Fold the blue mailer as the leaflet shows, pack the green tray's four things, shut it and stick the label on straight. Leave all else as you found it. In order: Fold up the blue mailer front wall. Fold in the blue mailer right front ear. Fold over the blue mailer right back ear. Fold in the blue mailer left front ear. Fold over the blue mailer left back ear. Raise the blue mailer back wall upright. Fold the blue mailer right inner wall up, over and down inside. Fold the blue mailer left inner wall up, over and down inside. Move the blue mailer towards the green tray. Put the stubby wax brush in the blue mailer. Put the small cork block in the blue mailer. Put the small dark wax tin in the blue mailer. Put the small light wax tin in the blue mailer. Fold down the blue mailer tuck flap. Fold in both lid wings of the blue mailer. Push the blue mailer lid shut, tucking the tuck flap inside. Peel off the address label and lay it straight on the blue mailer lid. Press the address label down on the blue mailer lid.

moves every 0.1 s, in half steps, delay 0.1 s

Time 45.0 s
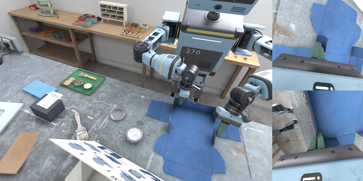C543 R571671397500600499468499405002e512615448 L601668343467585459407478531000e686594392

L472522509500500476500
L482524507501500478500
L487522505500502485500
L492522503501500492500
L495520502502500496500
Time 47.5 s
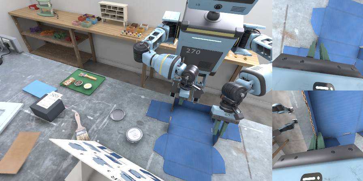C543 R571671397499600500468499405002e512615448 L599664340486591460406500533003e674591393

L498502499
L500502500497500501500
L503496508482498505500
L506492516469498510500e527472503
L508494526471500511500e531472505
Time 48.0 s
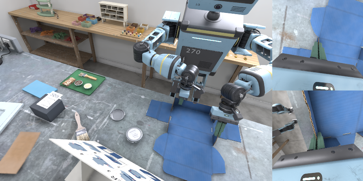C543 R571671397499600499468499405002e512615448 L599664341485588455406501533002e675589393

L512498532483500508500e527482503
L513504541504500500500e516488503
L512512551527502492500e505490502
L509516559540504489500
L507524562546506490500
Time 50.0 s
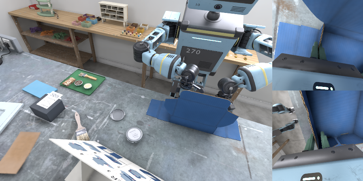C543 R571665397500600500467500405020e511611448 L607674363486591462406500533002e682587393

R432468496489570475494
R411490493485590469500e416514585
R405498493484596467492e419516595
R404502490484594467500
R400510489484594467500 L502514501
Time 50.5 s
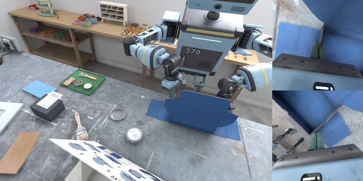C543 R551658396518596481414506449000e491615470 L607674363486591461406499533002e682588393

R398516483484586471500
R397530481488580473500
R400540480487574475500
R406540480488568477500
R438526486493544486500e491506531
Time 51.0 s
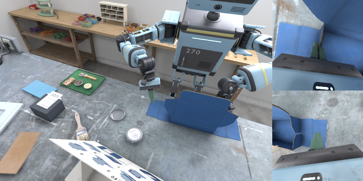C543 R524665391518587454406529518000e483621489 L607674363486591461406499533002e682587393

R475510493496518494500
hold
hold
hold
R502510501 L502514501500500509500
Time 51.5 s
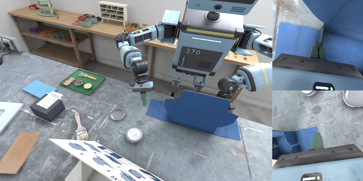C543 R518667390516585450411534530000e483621490 L607674363486591461406499533002e682587393

R505518502 L502514501503500517500
R507522503 L504514500506500522500
R510518502500502500500 L504514500506500522500
R519510497
R530500491
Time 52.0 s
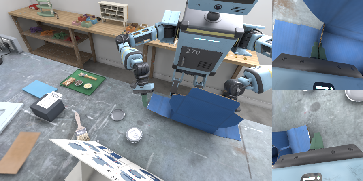C543 R521671390515585449411534531000e483623490 L607674363472590466407484533002e691590393

R529492489 L500514500494500493500
R525484489 L499514502493500486500
R534478487 L497514501491500481500
R542472484 L497514501492500483500e456490500
R553460480495502502500 L499514502493500490500e471494500
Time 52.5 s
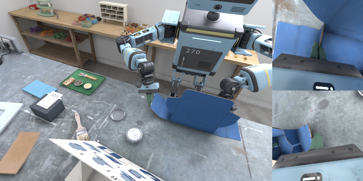C543 R529666388515585449411534531000e485622485 L607674363485591461406498533002e683588393

R565452476488504508500
R573452473486506518500
R576458472488506527500e538484425
R580472472487506534500e549484414
R578484473488504532520
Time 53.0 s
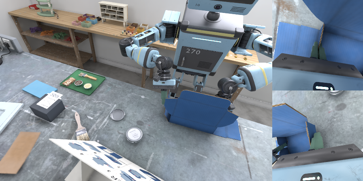C543 R547655381497579439408521532000e493619468 L607674363486591461406500533002e682587393

R549502478493502516500
R518512484496502500540
R506520492493500486534
R509524495493498482529
R513532495496498485500
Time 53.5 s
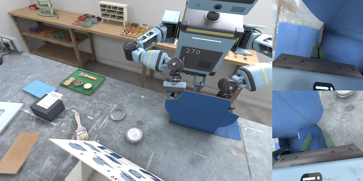C543 R554658378496575434408523532054e497623464 L607674363486591460405500532002e682587393

R519532491
R519530491
R514526493503500503490
R508530497508500521500
R501536498513500539484e537490455
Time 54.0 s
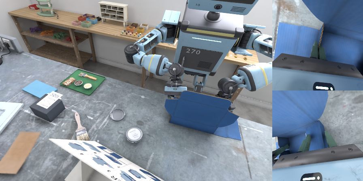C543 R558665377494576435407520532045e501627461 L607674363486591460405500532002e682587393

R494536499516500542500e539486456
R496540500515500535490e536494463
R485538504513500530490
R484534506510498522490
R482532507509500515490
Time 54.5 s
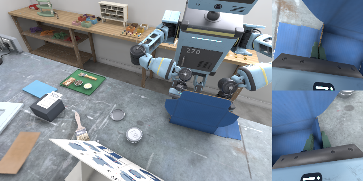C543 R556669377472576441406490532026e507623453 L607674363486591460405500532002e682587393

R482534507508504508490
R484532506504506495500
R487532505501504483500
R487530505499504478490
R487530505499504482490
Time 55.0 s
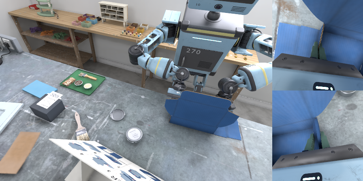C543 R556669377482576437405503531019e503626458 L607674363486591460405500533002e682587393

R489538504505504498491
R489548504510502511500
R487554505512502512500
R487560505
R484564506514504508500
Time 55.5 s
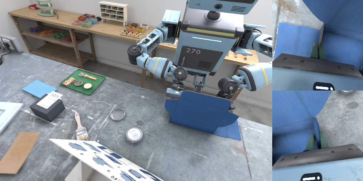C543 R556669377481575436405503531018e503626458 L607674363486591460405500532002e682587393

R482566507516504514500
R482566507e511508490
Re510510493
hold
R482562507
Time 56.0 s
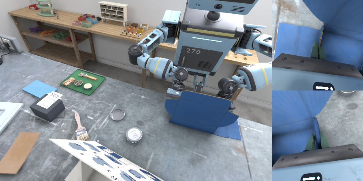C543 R556670377479574436405500531018e504626457 L607674363486591460405500533002e682587393

R484558506514504502500
R487556505512504497500
R487554505
hold
hold
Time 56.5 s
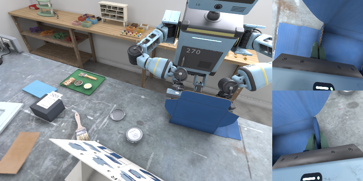C543 R556670377481574436405502532018e503626458 L607674363486591460405500533002e682587393

R487554505513504501510
R487554505513504501508
hold
hold
R489516495504502511473
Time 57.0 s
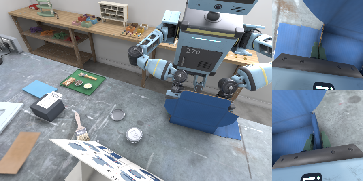C543 R556674379481578440405501532026e504627458 L607674363486591460406500533002e682587393

R486502496509502528500
R484496497510502533500
hold
R495504496501504507500
R498506495496504494500
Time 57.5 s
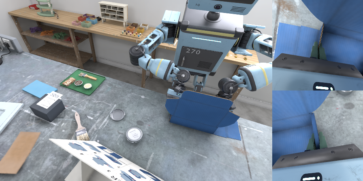C543 R555672379473578443405490531012e506625455 L607674363485590460405499532002e683587393

R498504495492504483500
R497504497491504481500e482506521
R497506497494504489500
R499510497499504502500
R499518497501502507510
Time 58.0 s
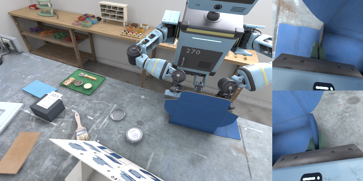C543 R554673378481578440405502532009e503626458 L607674363486590460406500533002e682587393

R499524497500502504504
R496528500500504504500
R494528499503502508500
R494530499502502510500
hold
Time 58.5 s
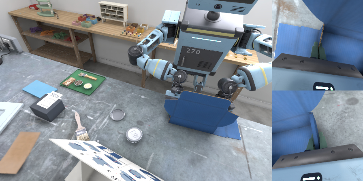C543 R554674378477578442405496532013e504626457 L607674363486590460406500533002e682587393

hold
hold
R499526497497502501487
R502520496495502496500
R502518495493502495500
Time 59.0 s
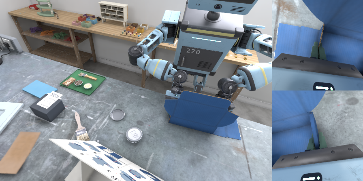C543 R554674378480579442405499532009e504627458 L607674363486590459406500533002e682587393

hold
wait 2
R499516497497502501500 L499514502501502498516
R499512497500500500500 L502506505
L508470521
L516428533502500501497
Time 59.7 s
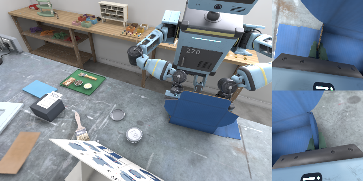C543 R555674378482579442405500530009e503627458 L607674364486591460406500533018e683586394

L530416522503500508500
L546440494505500513492e580476516
L562474458508500521500e602504517
L575498435512500527495e614532520
L586520433512500527500e612548523
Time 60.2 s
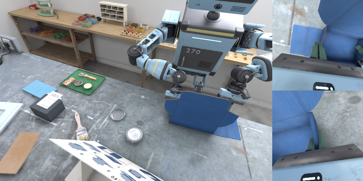C543 R555674378481579442405500531009e504627458 L619658362475590464407487533000e706583399

L589532443509500524500e595548527
L587544456506500520500e583546530
L580546463505500518500
L554534476504500511500
L524520491
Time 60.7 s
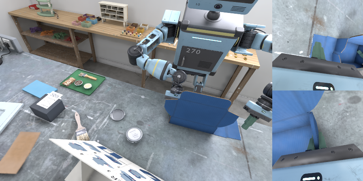C543 R555674378481579442405500531009e504627458 L641667349457585470411466531000e726594406

hold
hold
hold
L501502498
R497512501497502497500 L498504499
